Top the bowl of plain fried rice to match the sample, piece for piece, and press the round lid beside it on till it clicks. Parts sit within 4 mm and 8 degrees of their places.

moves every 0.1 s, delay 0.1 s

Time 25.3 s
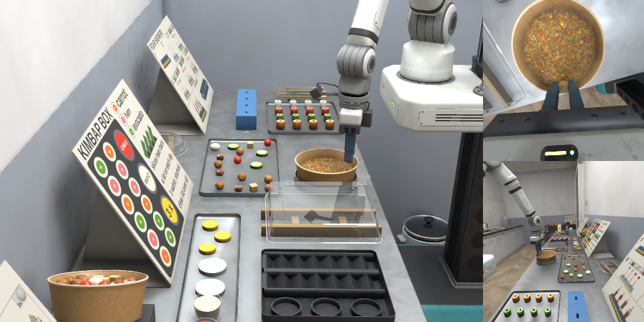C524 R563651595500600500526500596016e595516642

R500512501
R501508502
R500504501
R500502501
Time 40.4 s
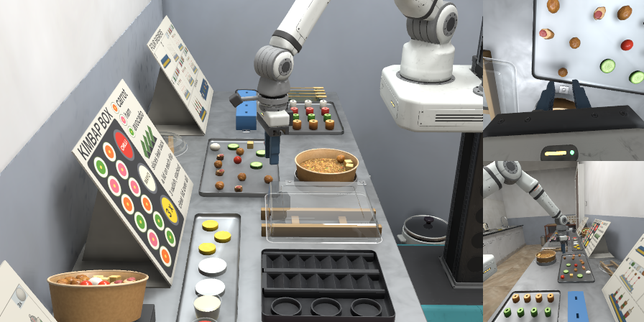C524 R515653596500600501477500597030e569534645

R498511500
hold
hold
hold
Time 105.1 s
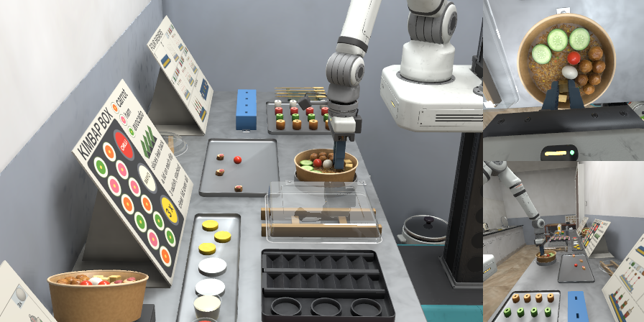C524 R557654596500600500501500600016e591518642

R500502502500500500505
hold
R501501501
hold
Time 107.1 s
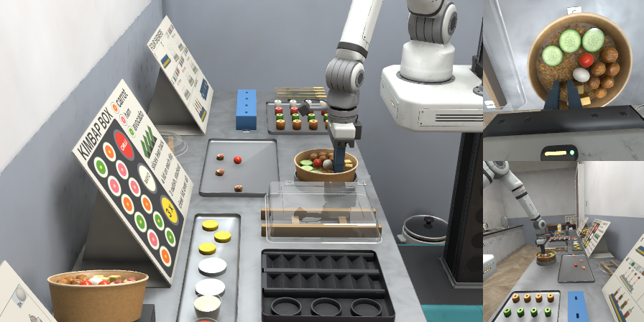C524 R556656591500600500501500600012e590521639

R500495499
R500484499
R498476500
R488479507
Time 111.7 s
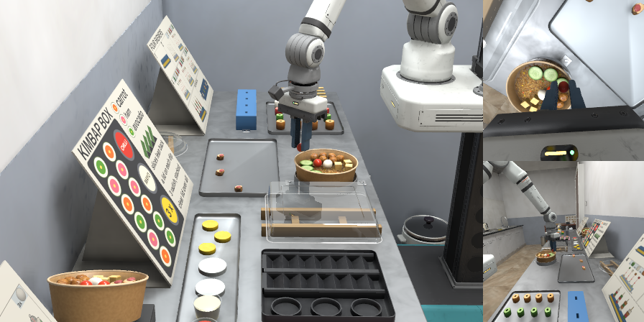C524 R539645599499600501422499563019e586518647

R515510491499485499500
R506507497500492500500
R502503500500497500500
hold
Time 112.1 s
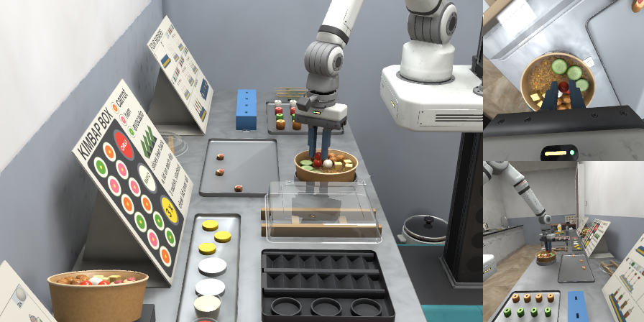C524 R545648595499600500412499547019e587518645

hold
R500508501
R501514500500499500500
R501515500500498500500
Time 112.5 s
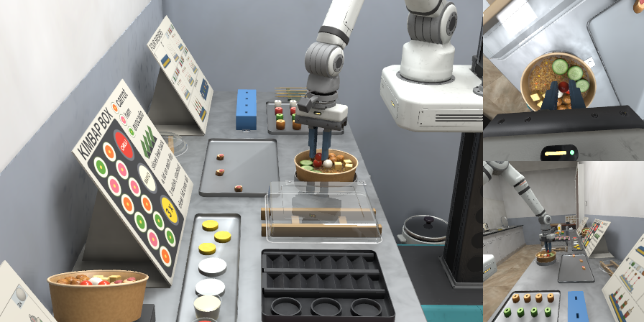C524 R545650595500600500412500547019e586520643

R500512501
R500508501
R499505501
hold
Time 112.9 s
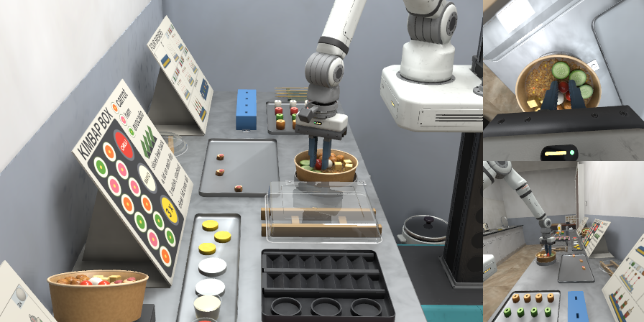C524 R545654594500600500411500545019e585522642

R500502502500500500506
hold
R501501501
hold
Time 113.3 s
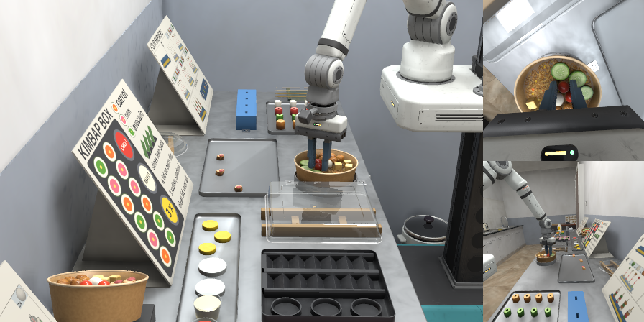C524 R545655594500600500411500545025e585523642

R500498501
R500488501
R498479501
R488480499499497500500
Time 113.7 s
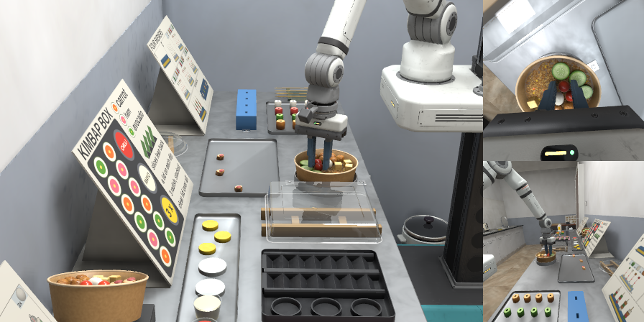C524 R545651594500600500411500545025e586520644

R475488497500494500503
R460496493500491500500
R451500491500489500500
R448502491500488500500
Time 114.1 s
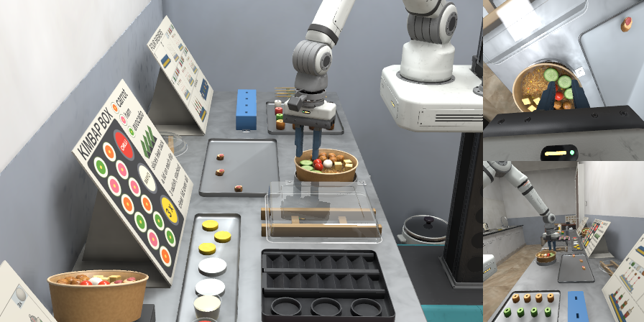C524 R533647592500600500407500536028e580525644

R447503491500487500500
R448505491500487500500
R450510491500488501500
R458516493500488501500
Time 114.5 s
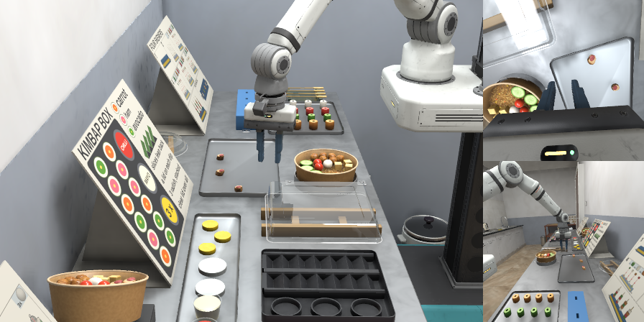C524 R510648587501600500402501518028e568539641

R469519495500488501500
R482519498499490501500
R492515500499493501500
R499509501
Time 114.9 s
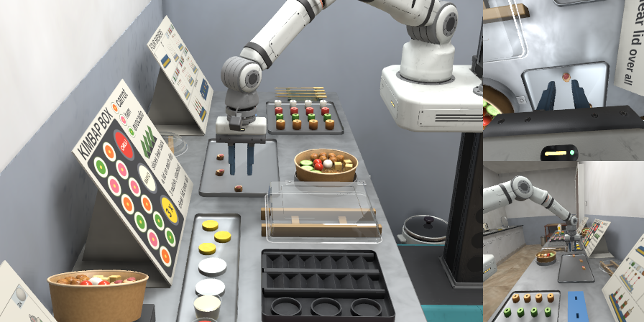C524 R499655585500600500400500503028e562551640

R501503501500499500500
hold
hold
hold
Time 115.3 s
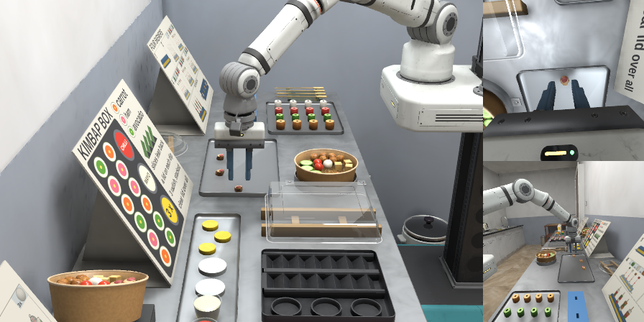C524 R499657585500600500400500501028e562551640

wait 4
R500506501500501500500
R499512501
R499517501
R500517502
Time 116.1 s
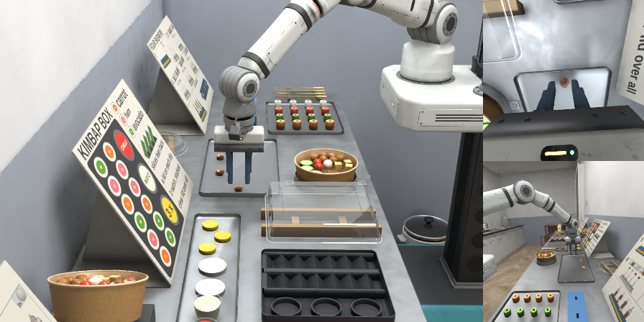C524 R498661585500600500400500502028e561555639

R501513502
R501507502499500500487
hold
hold
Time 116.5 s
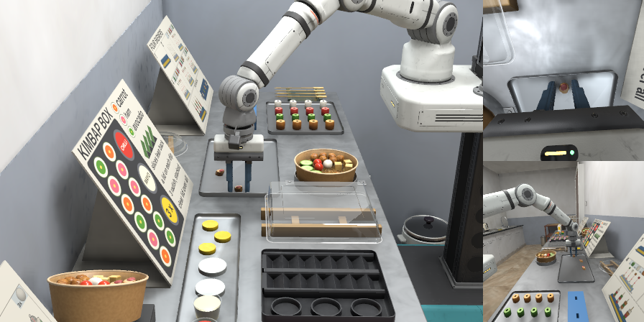C524 R498664585500600500400500502020e561556639

hold
R501499501
R501490501
R502479502500500500497
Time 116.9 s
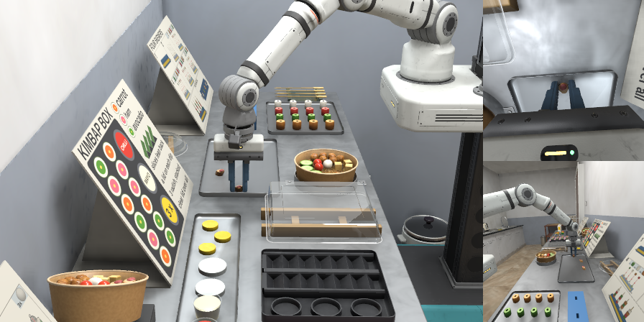C524 R498663585500600500400500502018e561555639

R508469503500498500500
R518465503500495500500
R536469504500492500500
R551477507500491500500
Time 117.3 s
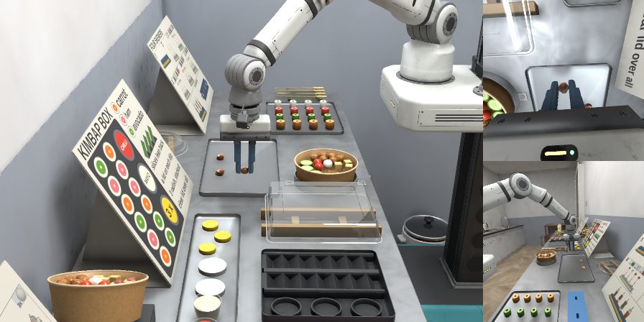C524 R506649585500600500400500495018e567541641

R560487508500490500500
R563495508500490500500
R563500508501490499500
R561500508501490499500
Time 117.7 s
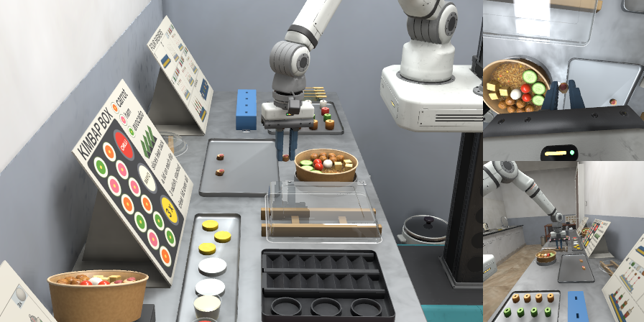C524 R532646588499600500402499481018e581525643

R554502507500490499500
R546505506500490500500
R531508505500492499500
R518509503500495499500
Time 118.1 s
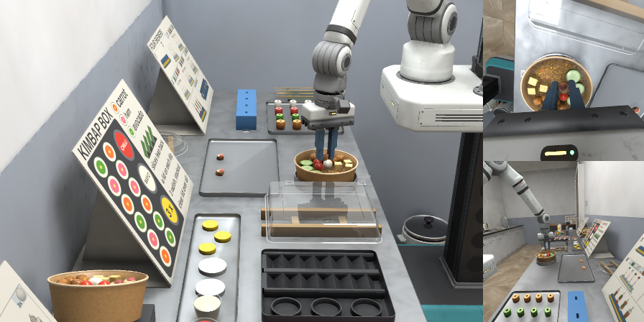C524 R551647590499600500405500467018e590518643

R507507502
hold
hold
hold
hold
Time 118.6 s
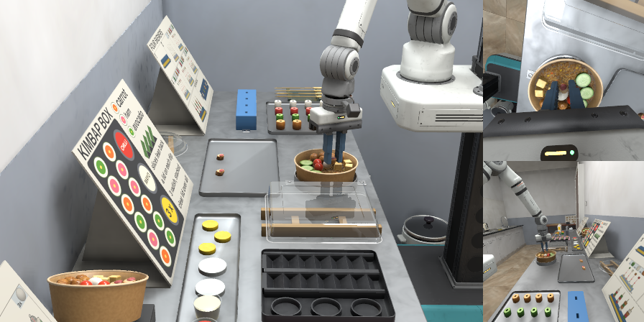C524 R553649591500600500406500466018e591518642

hold
hold
R499501501
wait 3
R500508502500499500500
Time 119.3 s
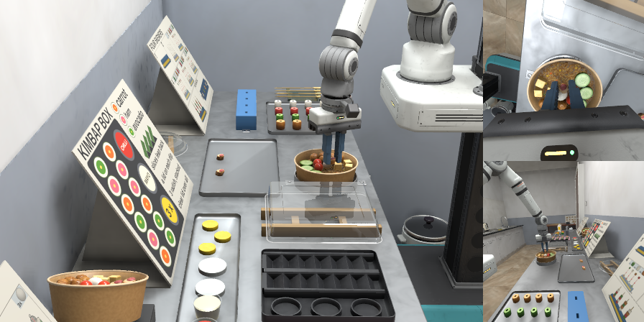C524 R553649590500600500406500466018e590518642

R500515502
R500517501
R500512501
R501508502
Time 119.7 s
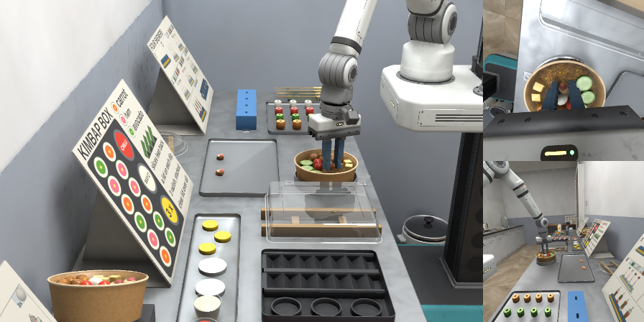C524 R553654591500600500406500465018e589522639

R500504502
R499502501
R500502501499500500504
hold
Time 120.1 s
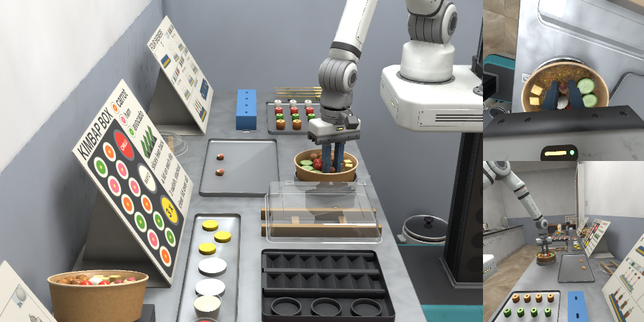C524 R552656591500600500406500465018e588522639

hold
hold
R500498502
R500486502
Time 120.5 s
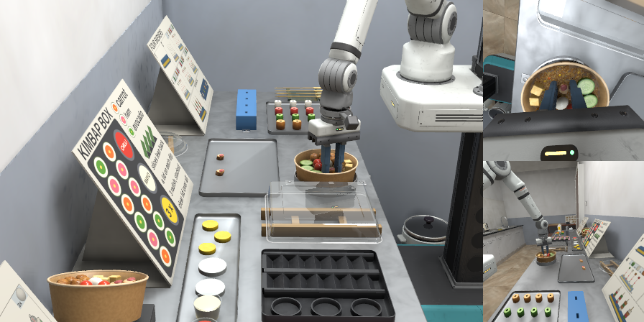C524 R553656591500600500406500465022e588522639

R498474502
R488476508500499500500
R476487516500498500506
R462496525
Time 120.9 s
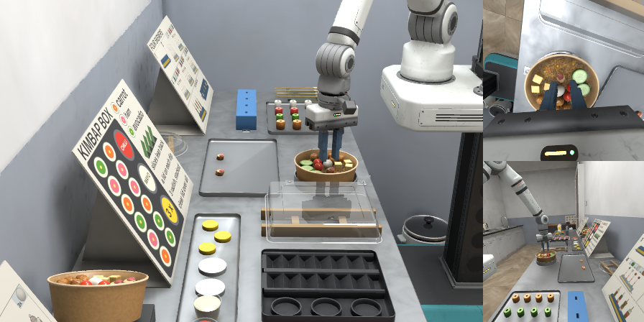C524 R548647594500600500407500464022e588518645

R454499531500498500500
R450500533500497500500
R449501534501497500500
R449501533500497501500
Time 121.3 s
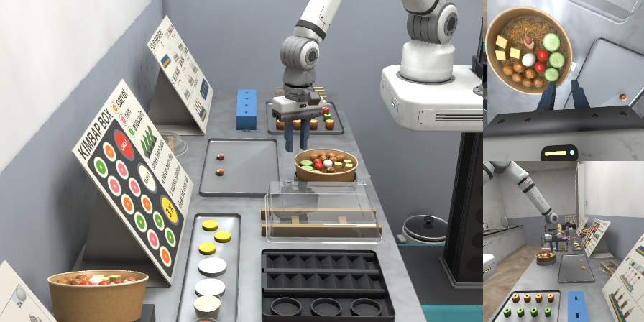C524 R527647607500600500408500460028e578520652

R450501533500497501500
R450501533
R450502533500498500500
R450505533500497500500
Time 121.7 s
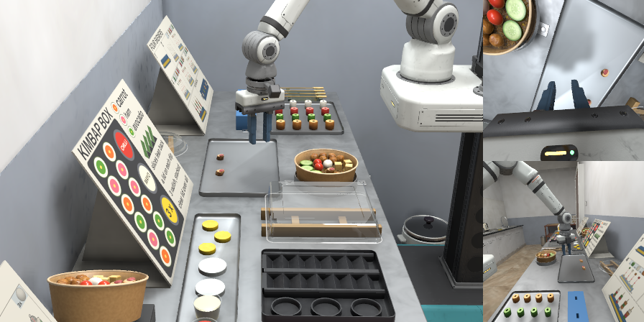C524 R506647620500600500410500457028e567526659

R452509532500497501500
R459515527500497501500
R469519521
R482519513501498500500
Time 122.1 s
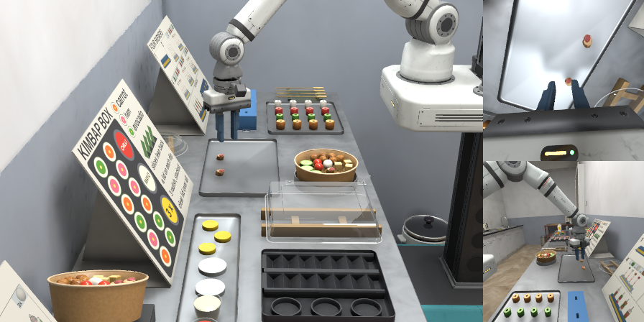C524 R489652632500600500411500454028e556536664

R492516506
R498510502500499501500
hold
hold
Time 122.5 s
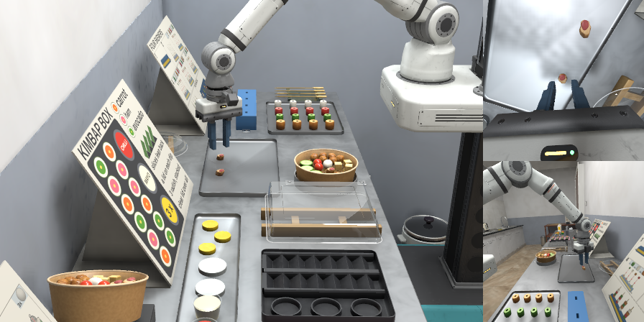C524 R486657633500600500412500452028e554539664

hold
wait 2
R501506501500499500500
R502513501
R502517500500499500500
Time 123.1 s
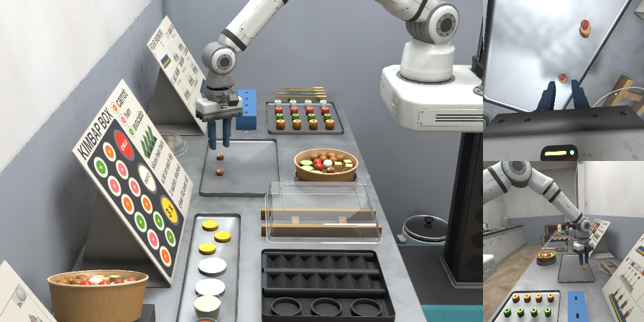C524 R487658633500600500413500452028e553540664

R501517500
R501513501
R500507502500500500487
R500502501
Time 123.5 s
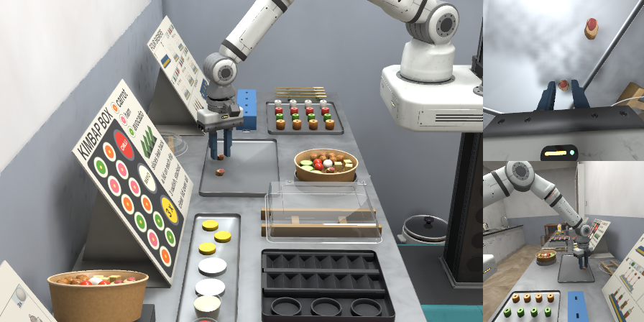C524 R487664633500600500413500451028e552544663

hold
hold
hold
hold
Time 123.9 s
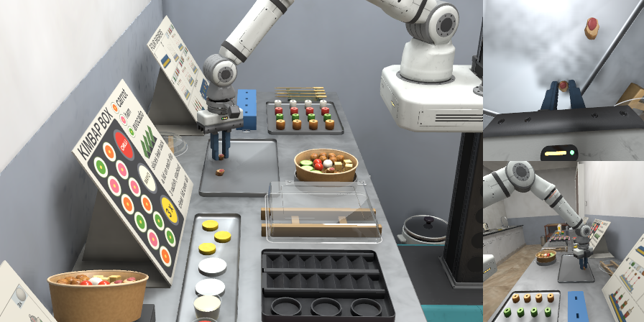C524 R487664633500600501413500451018e552544663

R500499501
R500490501
R502479501
R508469497499499500500
R517465491499498500500
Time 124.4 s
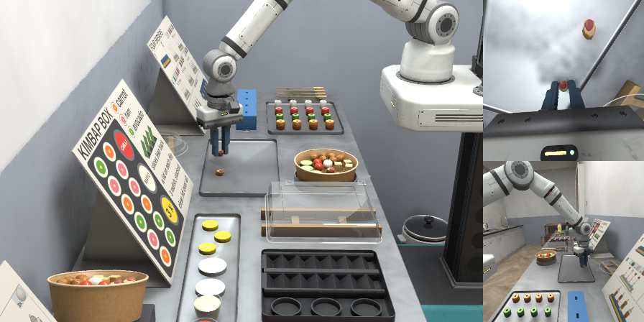C524 R487658633500600500413500451018e555538664

R531469481500497500500
R545478473500497499500
R553489468500497499500
R555496467500497500500
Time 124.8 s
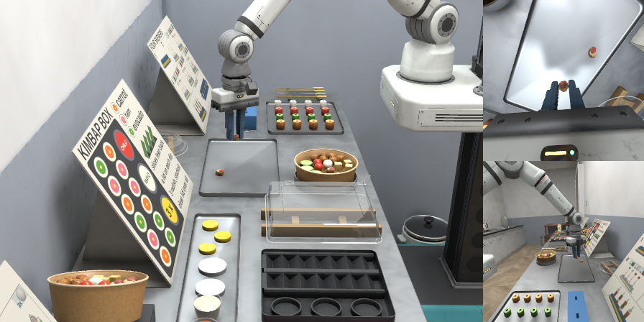C524 R502646623500600500415500448018e566526660

R555500467500496500500
R555500467500496499500
R555501467500497499500
R555501467499497499500
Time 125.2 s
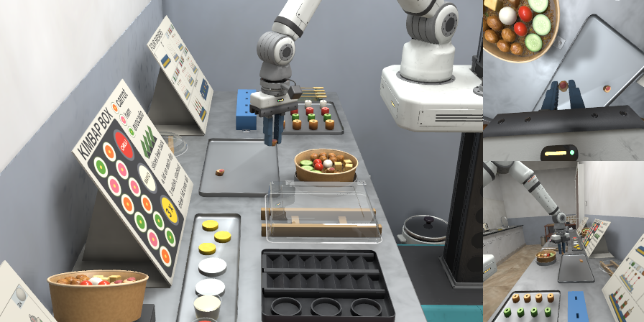C524 R525646608499600500418500443018e579520652

R555500466499497499500
R553501467500497499500
R548503471500496500500
R539504477499496500500
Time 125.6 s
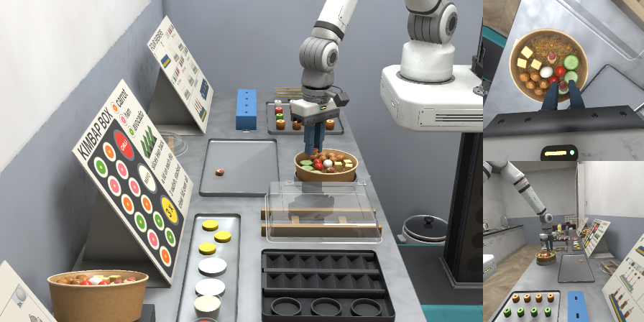C524 R548646594500600501420500439018e590517644

R527507485
R515510492500498499500
R506508497500499499500
hold
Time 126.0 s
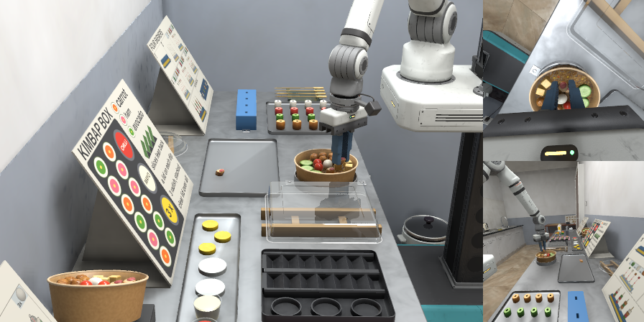C524 R558649588500600501423500436018e593518640

R500500501
hold
hold
hold
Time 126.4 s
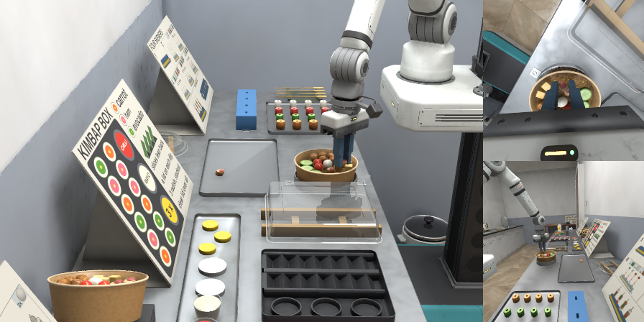C524 R558649587500600500423500437018e593518640

R501508501
R501515501
R501516501
R500511501
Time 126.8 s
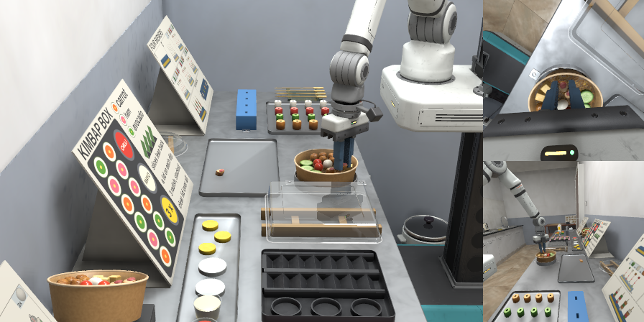C524 R558653587500600500423500437018e592521638

R501507501
R502505501
hold
R500502502500500500504
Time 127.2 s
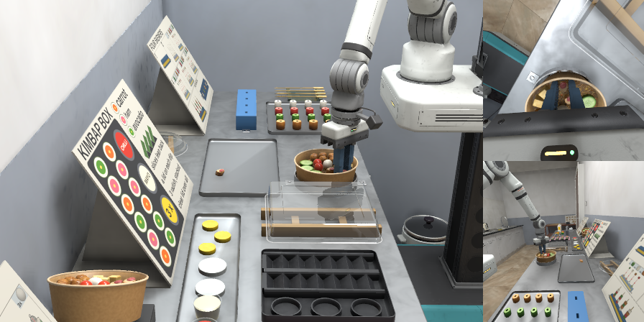C524 R559656587500600500423500437018e592522637

hold
R500499501
R500486501
R498474502
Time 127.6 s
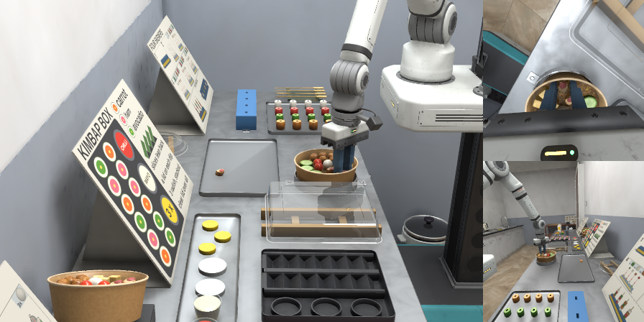C524 R558655587500600500423500437022e592521638

R485476506
R469486511500501500506
R451496516500502500500
R440500519500502500500
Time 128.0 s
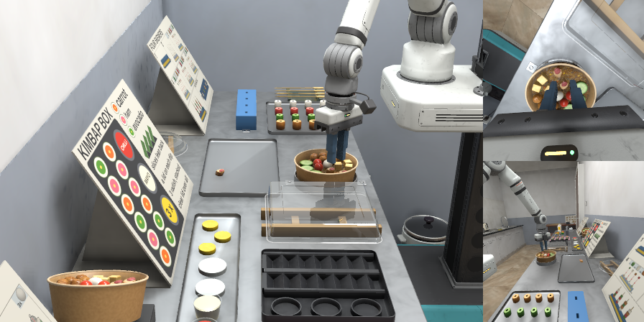C524 R550647590500600500422500437022e588519643

R436501520500502500500
R436501520500502500500
R436501521500502500500
R436501521500502501500
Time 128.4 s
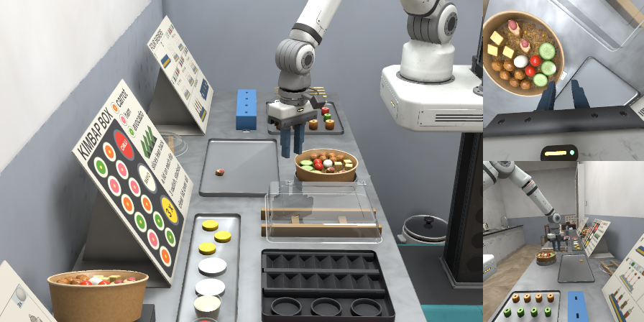C524 R523647598501600500420501440028e574527648

R436504520500502501500
R438508520500502501500
R447515517500502500500
R459519514
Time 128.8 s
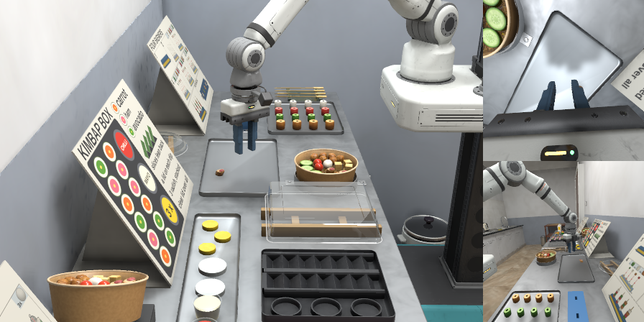C524 R496649606500600500418500442028e560540652

R476521508500501501500
R489518504
R498511502500501501500
hold
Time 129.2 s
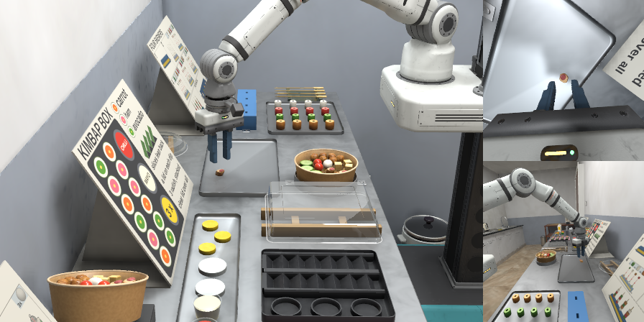C524 R487656609500600500418500443028e555548652

R501500501
hold
R501502501
R501507501
